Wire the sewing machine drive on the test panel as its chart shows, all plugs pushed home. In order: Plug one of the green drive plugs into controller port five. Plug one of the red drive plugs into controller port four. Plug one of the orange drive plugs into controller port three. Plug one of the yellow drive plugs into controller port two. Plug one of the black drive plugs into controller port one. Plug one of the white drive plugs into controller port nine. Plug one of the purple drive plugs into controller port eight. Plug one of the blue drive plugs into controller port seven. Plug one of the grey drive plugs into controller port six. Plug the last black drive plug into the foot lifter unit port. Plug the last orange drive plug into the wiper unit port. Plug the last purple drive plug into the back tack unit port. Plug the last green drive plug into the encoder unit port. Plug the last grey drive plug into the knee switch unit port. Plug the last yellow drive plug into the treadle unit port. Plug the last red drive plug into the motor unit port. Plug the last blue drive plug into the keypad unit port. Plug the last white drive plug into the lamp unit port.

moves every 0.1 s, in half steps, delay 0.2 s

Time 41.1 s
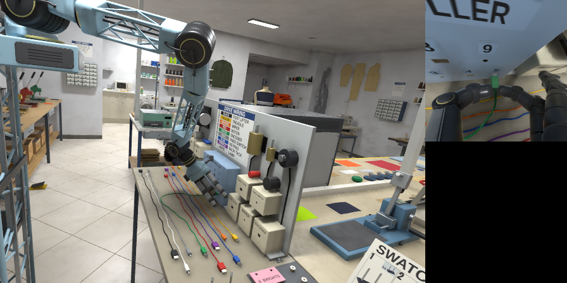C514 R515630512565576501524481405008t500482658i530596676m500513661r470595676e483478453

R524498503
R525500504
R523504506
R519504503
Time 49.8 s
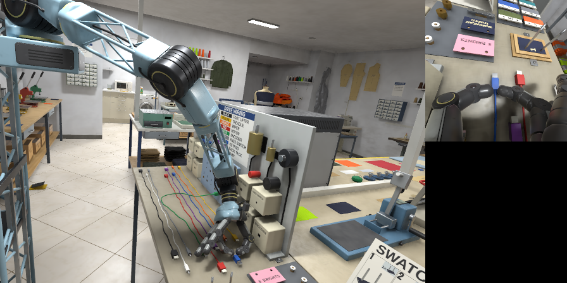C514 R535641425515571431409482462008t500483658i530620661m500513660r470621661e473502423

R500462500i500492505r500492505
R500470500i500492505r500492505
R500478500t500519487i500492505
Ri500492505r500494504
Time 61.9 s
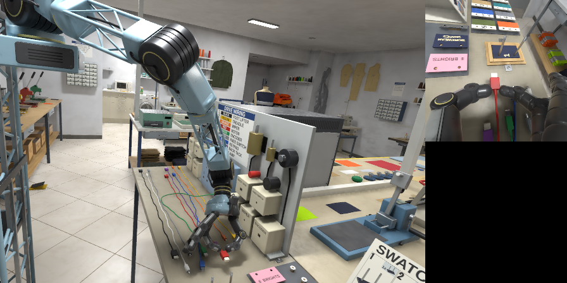C514 R523632415508571430404487476013t500480658i530610668m500516661r470610668e471492409

R499472523500468500500
R501466529500464500500t500512493m500481488r500497502e504456492
R501464529502462499500i500498501m500480488
R499464527502460499500
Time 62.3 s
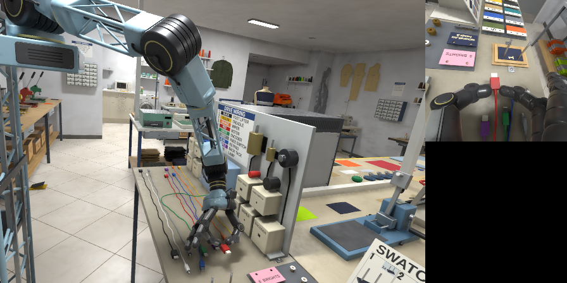C514 R523628419519571432409487461013t500480658i530607670m500516661r470608670e472485409

R499466527500460500500t500513493i500497502m500479487r500498501
R499466530500460500500
R500466532500460500500t500514492i500497502m500477486r500497502
R498468533502460499500
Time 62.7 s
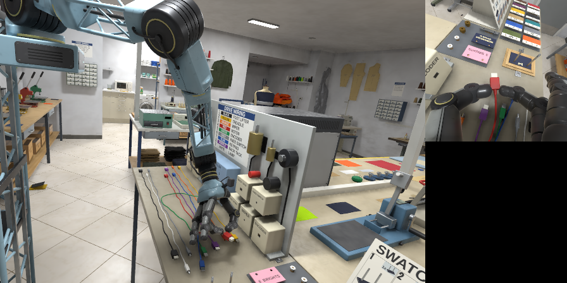C514 R523621425537571440423487437013t500480658i530606671m500515661r470606671e473475407

R493474542502460499500t500515491i500497501m500476485r500497502
R488480552502460499500e501476502
R481490567500460500500t500516490i500497501m500475483r500498501e504488509
R476498578500460500500
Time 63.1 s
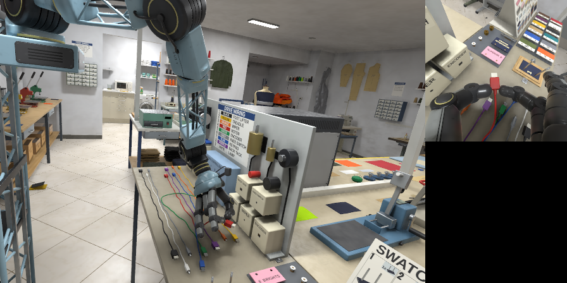C514 R523614432553571453444488418012t500480659i530603673m500515661r470603673e473466407

R470504587502460499500t500517489i500498501m500474482r500498501
R466508594502460499500i500498501r500497501
R464512598502460499500t500518489i500497502m500473481
R463512601502460499500m500472480r500497501
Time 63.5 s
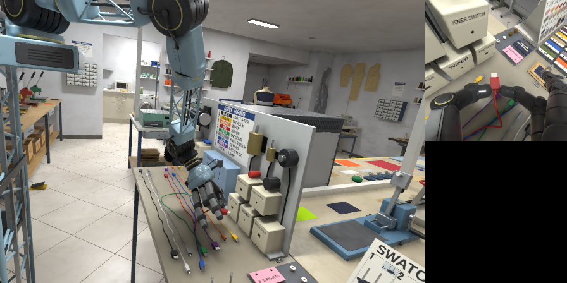C514 R519613448564571470469488406012t500480659i530600673m500515661r470601674e475464410

R465512600502460499500
R465512600502460499500t500519488i500498501m500471480r500498501e513516540
R465512600502460499500e511520541
R465514600500460500500i500498501r500498501e512518545
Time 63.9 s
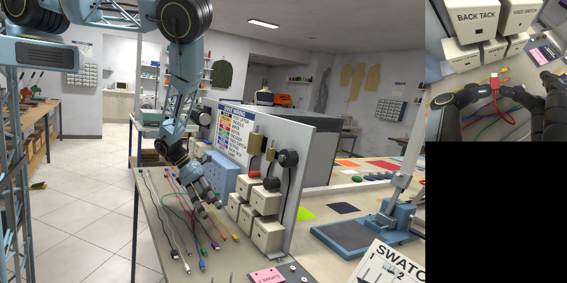C514 R512616468570571489496488401012t500480659i530597675m500515661r470598675e478467419

R466514602500460500500
R469516602503462500500
R475516598503470500500
R486522588501480502500
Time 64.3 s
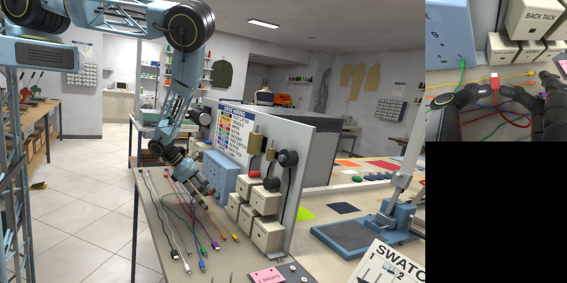C514 R504619489570571508524488404012t500480659i530596676m500515661r470596676e480471429

R496528581
R505534574500502500500
R511534565500512500500
R515534560500516500500
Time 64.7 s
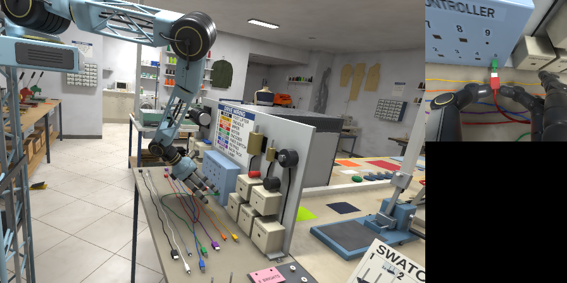C514 R501623508568571519538489408012t500480659i530595676m500515661r470596676e482476440

R519526548500512500500
R522516531500506500500
R520504515
R510500508
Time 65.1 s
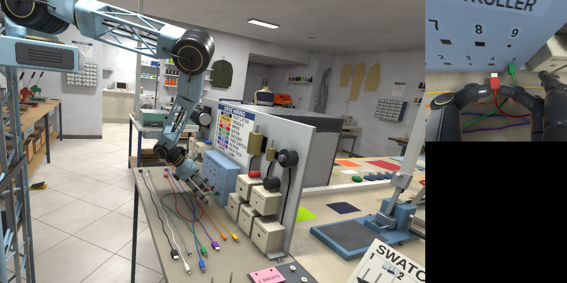C514 R504630520569571514530489405012t500480659i530595676m500515661r470596676e482484452

hold
hold
hold
hold
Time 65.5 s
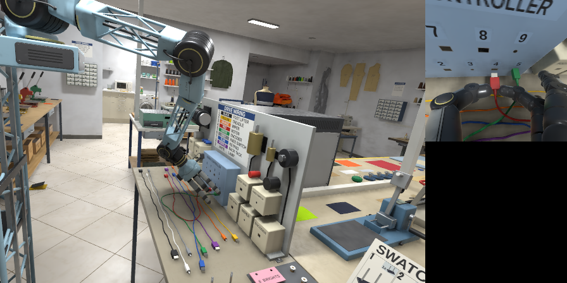C514 R506630522569571513529489405012t500480659i530595676m500515661r470596676e482485454

R500498497
R504498499
R512496499501500502500
R516496501
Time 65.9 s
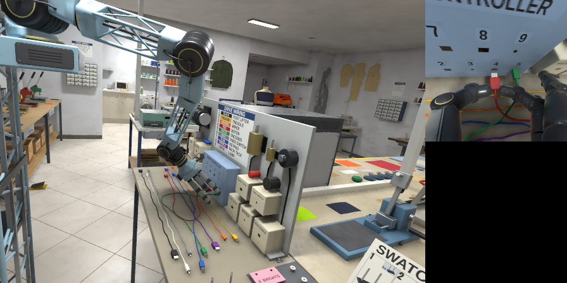C514 R506630522569571513530489405012t500480659i530595676m500515661r470596676e482485454

R514496502
R508500504
R505500504
R507500503
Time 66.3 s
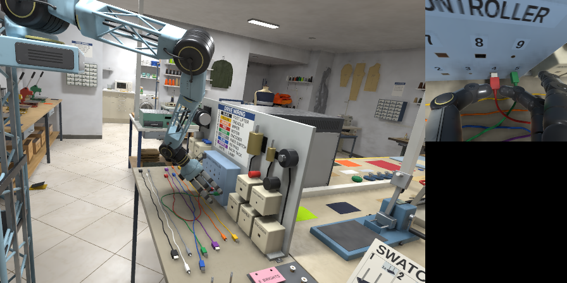C514 R509630522569571513530489405012t500480659i530595676m500515661r470596676e482484453

hold
hold
R500500500
R494500499502498499500
R494500499504496499500
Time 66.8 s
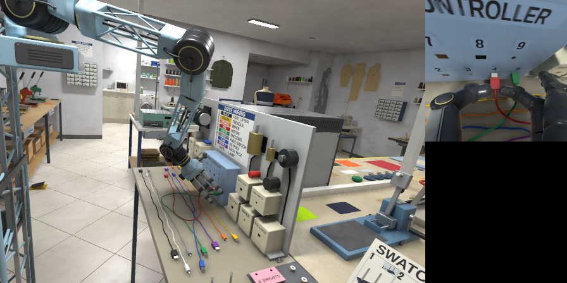C514 R509630523569571513530489405012t500480659i530595676m500515661r470596676e482483453

R494500499506496501500
R501498502504498499500
R505500504
R508500504
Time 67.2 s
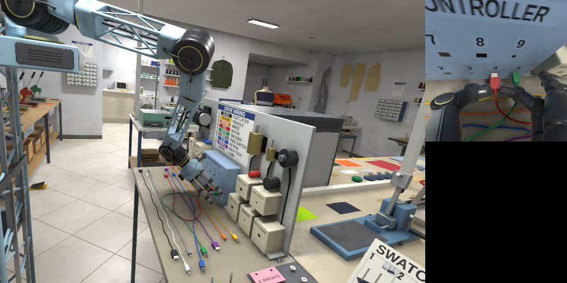C514 R508630523568571517531492405012t500480659i530595676m500515661r470596676e482484451

R507500503
hold
R506500501
hold
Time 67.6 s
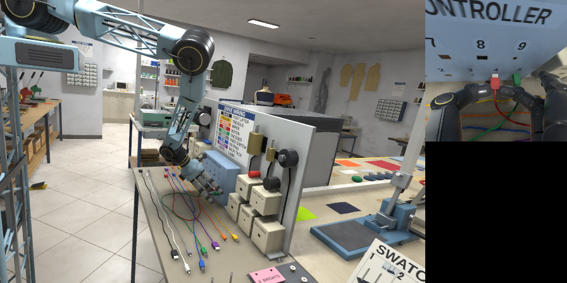C514 R509630523569571517532492405012t500480659i530595676m500515661r470596676e482484451

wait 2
R506500501497502500500
hold
R506500501496502498500
R506500501496502498500
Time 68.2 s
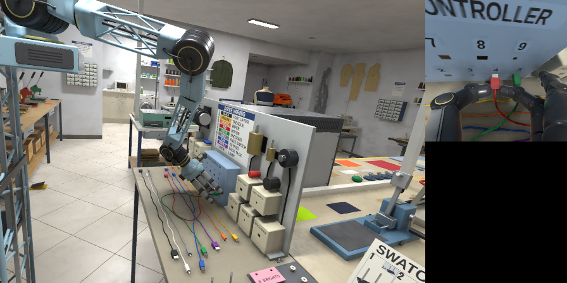C514 R509630523569571516531492405012t500480659i530595676m500515661r470596676e482484452

R507500500494504499500
hold
R508500501496502498500
R508500501496502498500
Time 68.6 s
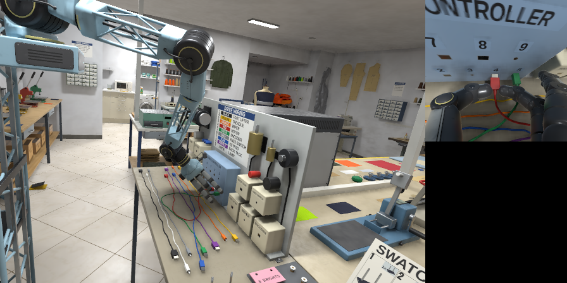C514 R509629523569571513530489405012t500480659i530595676m500515661r470596676e482484454

R508500501496504498500
R508500501494504499500
hold
R510500500496502498500
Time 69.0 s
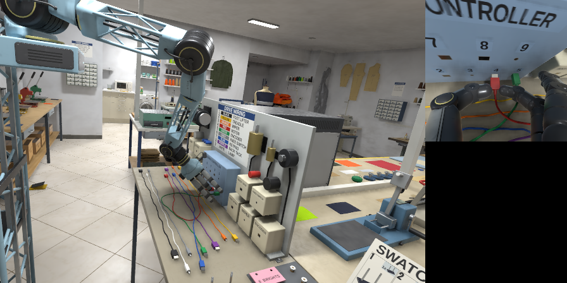C514 R509629524570571511528487405012t500480658i530595676m500515661r470596676e482484456

R510500500496504498500
hold
R510500500497504500500
R510500500494504499500
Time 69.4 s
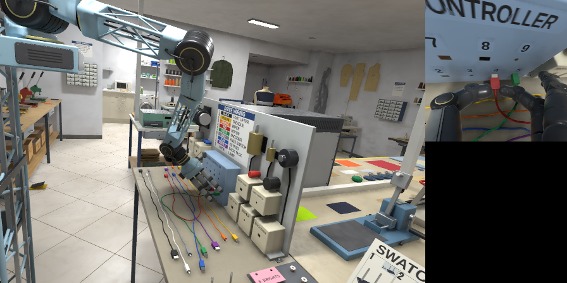C514 R509629524570571508527484405012t500480658i530595676m500516661r470596676e482484458

Ri500499500m500470478r500499501
R510500500496502498500
R510500500496502498500
R510500500496504498500
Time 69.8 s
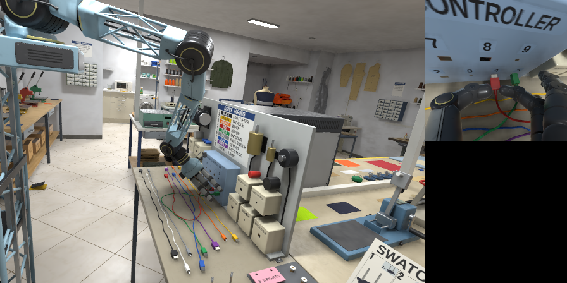C514 R509629524570571505525482405012t500481658i530595676m500516662r470595676e483483460

R510500500494504499500
hold
R510500500497504500500t500517491m500469476
R507498500497504500500
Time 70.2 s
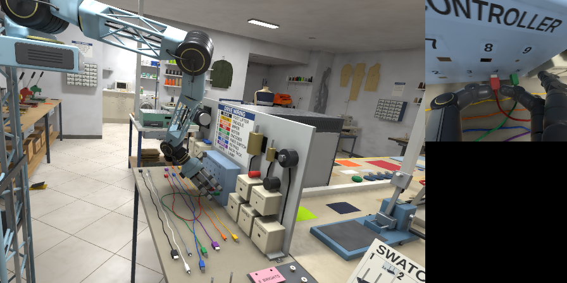C514 R510629524571571502524479405012t500481657i530594676m500516662r470595677e482484462

R508498501496504498500
R511498502
R517498503
R519496503
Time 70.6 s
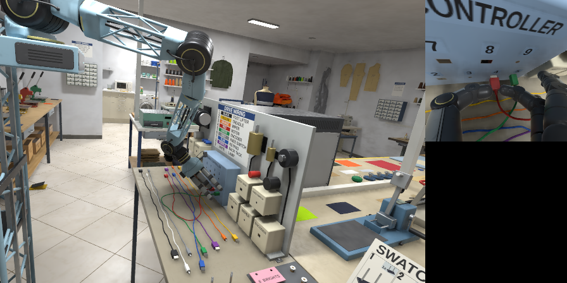C514 R510629524571570500522477405012t500481657i530594676m500516663r470595677e482483464

R522496504t500516492m500468474
R522500504
R523502506t500517491m500469477
R522504504
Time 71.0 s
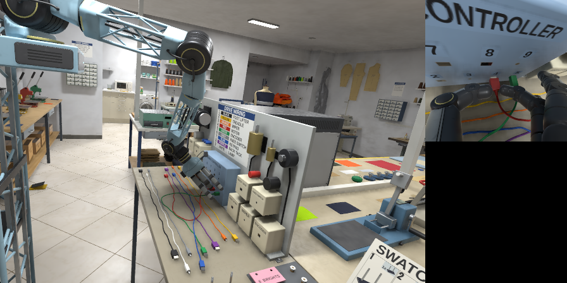C514 R511629524571571499522477405012t500481656i530594676m500517663r470595677e482483465

R522506504
hold
R517504503500500500500
R510500500
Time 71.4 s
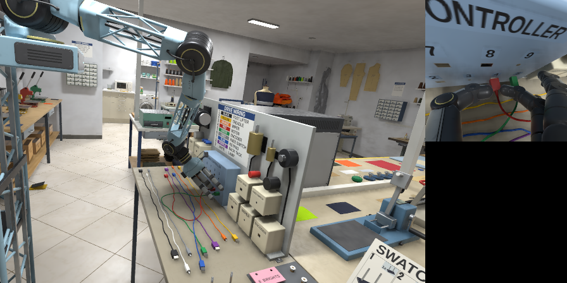C514 R512629524571570499522477405012t500482656i530594676m500517663r470595677e482484465

R504498499
R500498497
R497498495e500502493
Re500502493
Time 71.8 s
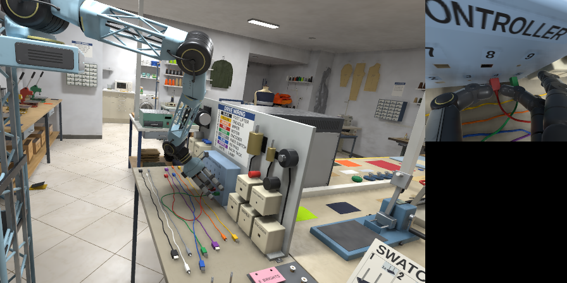C514 R512629524571570499522477405012t500482656i530594676m500517663r470595677e482483465

hold
R498500497
hold
hold
Rt500509496m500483489
